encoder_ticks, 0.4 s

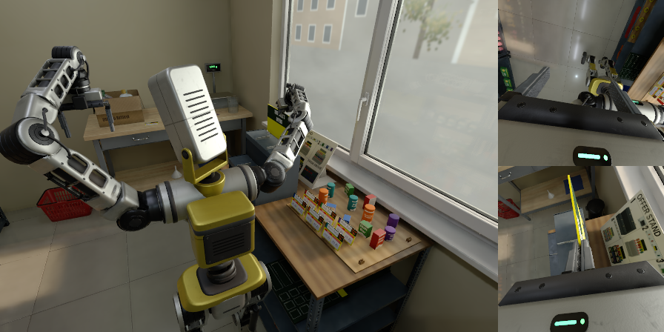R joints -50 129 39 33 -43 60 -28, 602 -590 436, 71 -2 -71, -3 -100 0, 3. L joints 8 146 26 86 -29 115 -159, 272 298 584, 0 0 -100, 0 -100 0, 110. Torso joints 469. Base. Camera -637 170 874, 80 -36 -48, -42 -91 0
1483,3518,2490,2424,1563,2732,1730,3,2142,3710,2344,3030,1723,3357,241,110,469,0,0,2048

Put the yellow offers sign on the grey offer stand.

1482,3504,2482,2458,1559,2705,1740,0,2136,3713,2345,3027,1723,3355,240,110,469,0,0,2048
